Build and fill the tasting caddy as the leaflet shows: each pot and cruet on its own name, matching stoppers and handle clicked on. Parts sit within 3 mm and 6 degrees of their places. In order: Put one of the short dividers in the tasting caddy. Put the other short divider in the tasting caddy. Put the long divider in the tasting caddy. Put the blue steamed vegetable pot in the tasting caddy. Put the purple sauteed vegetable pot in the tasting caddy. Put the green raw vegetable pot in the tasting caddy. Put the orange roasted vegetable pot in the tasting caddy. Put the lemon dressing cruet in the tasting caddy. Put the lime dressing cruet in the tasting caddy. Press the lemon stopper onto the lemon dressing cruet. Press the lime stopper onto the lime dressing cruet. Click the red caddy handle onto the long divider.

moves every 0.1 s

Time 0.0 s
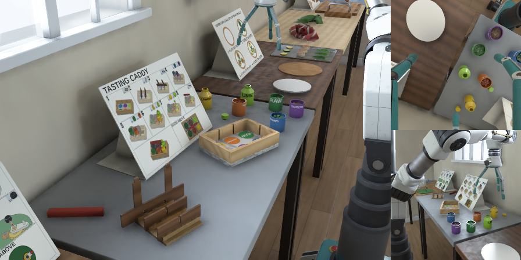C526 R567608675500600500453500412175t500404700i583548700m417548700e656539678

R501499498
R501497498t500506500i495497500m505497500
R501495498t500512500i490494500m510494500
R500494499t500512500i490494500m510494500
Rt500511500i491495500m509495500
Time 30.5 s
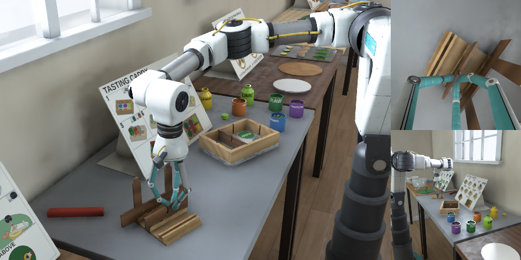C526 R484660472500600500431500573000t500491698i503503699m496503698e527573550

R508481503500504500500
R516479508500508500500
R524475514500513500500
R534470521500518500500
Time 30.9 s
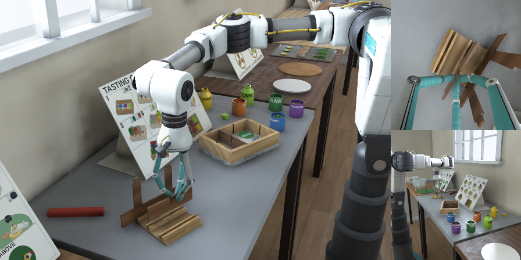C526 R487654474500600500436500577000t500491698i503503699m496503698e526569554

R542466527500522500500
R546463531500524500500e504475546
R549463535500525499500e507473548
R548464538500526499500e510475550
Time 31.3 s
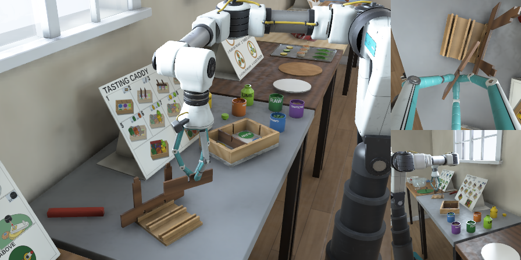C526 R500643483499600500457500590000t500491698i503503699m496503698e527562569

R547467542500526499500
R545472547500526499500
R541477552501526499500
R537483557501526499500
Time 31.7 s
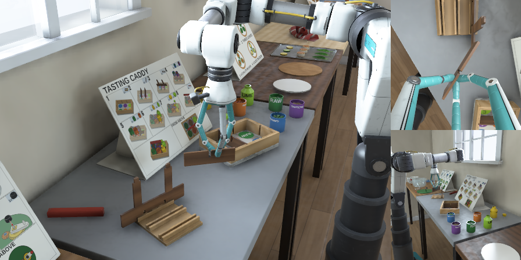C526 R514634498498600499483501599000t500491698i503503699m496503698e532555585

R534488560501526498500
R532493562500526498500
R530497563500526499500
R528501564500526499500e542499561
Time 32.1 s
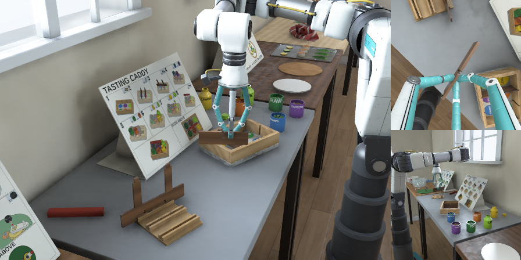C526 R524631517499600499512501599000t500491698i503503699m496503698e541554605

R527503564501526499500
R527505564501526499500
R527507564501526499500
R527509563501526499500
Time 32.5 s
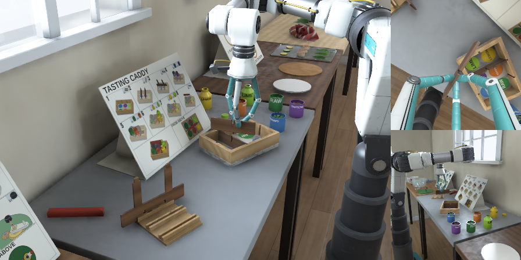C526 R532633538499600499539501592000t500491698i503503699m496503698e556554623

R527511563501526500500
R526514560501525500500
R525517557501524500500e567512540
R522520547500521499500
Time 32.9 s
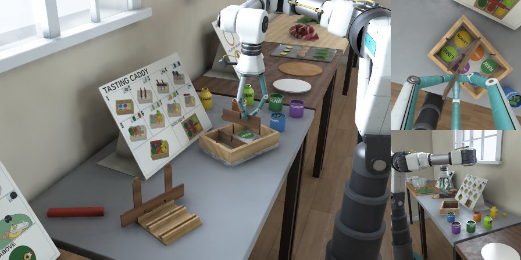C526 R540637557499600500562501578000t500491698i503503699m496503698e576558638

R518521537500518499500
R513519524500514500500
R508517514501510500500
R504513507501506500500
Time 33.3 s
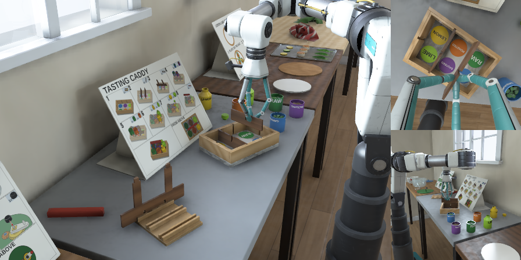C526 R545643567500600499575501566000t500491698i503503699m496503698e588562644

R502509502501504500500
R501505500
hold
hold
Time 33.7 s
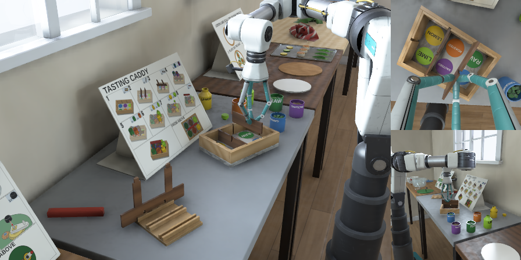C526 R545646568500600500577500563000t500491698i503503699m496503698e589563644

hold
R502502499500500501500
R503506500500500502500
R503509500
R502511500
